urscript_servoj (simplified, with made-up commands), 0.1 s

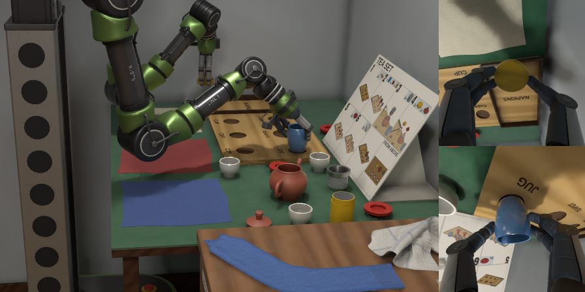R joints -29 5 111 -34 -77 -92, 572 -1 68, 44 37 -82, -64 77 0, 48, tips 0 -33 145, 12 34 147, -12 32 147. L joints 26 -4 138 -32 -105 -143, 350 414 112, 0 -1 -100, 18 98 -1, 47, tips 0 32 145, 12 -33 146, -12 -31 146. Torso joints 521. Base. Camera 159 -1870 763, 10 93 -36, 100 -10 2
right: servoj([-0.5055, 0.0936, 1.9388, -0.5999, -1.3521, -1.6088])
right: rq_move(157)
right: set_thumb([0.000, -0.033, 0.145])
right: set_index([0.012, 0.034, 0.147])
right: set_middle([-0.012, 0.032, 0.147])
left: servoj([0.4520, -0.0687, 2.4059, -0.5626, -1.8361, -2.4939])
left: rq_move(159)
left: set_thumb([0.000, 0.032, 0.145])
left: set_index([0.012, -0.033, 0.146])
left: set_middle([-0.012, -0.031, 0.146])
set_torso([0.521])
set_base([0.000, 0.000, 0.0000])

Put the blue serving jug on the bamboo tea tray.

right: servoj([-0.5050, 0.0873, 1.9240, -0.6022, -1.3343, -1.5971])
right: rq_move(187)
right: set_thumb([0.000, -0.018, 0.141])
right: set_index([0.012, 0.021, 0.145])
right: set_middle([-0.012, 0.020, 0.144])
left: rq_move(189)
left: set_thumb([0.000, 0.019, 0.142])
left: set_index([0.012, -0.020, 0.144])
left: set_middle([-0.012, -0.021, 0.145])
